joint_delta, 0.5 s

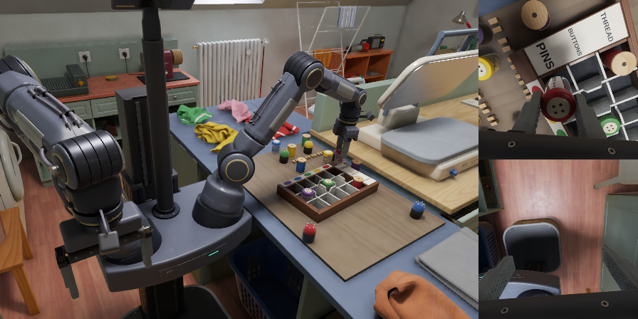R joints 6 1 17 97 -20 86 13, 370 -247 1136, 0 0 -100, 0 -100 0, 110. L joints 61 17 -35 80 11 66 -31, 81 676 991, 0 0 -100, 90 -44 0, 39. Torso joints 514. Base. Camera 813 -304 1598, -71 49 -50, 55 84 4

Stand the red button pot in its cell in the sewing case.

L437506513518475475579494 B500500500
